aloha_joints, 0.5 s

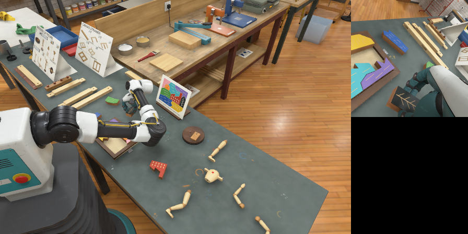R joints 1 60 101 86 -68 -43, 417 -412 980, 1 1 -100, 65 76 1, 30, tips 15 24 124, 24 69 126, 7 69 125, -10 42 56, -22 41 51. Torso joints 453. Base. Camera -578 -392 1887, 68 -20 -71, -28 -96 0
[0.022, 1.051, 1.763, 1.495, -1.190, -0.758, 0.31, 0.015, 0.024, 0.124, 0.024, 0.069, 0.126, 0.007, 0.069, 0.125, -0.010, 0.042, 0.056, -0.022, 0.041, 0.051, 0.453, 0.000, 0.000, 0.000]

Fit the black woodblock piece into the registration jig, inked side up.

[-0.051, 0.590, 2.161, 0.800, -1.357, -0.216, 0.15, 0.017, 0.043, 0.119, 0.023, 0.059, 0.123, 0.006, 0.059, 0.122, -0.011, 0.043, 0.056, -0.021, 0.041, 0.051, 0.453, 0.000, 0.000, 0.000]
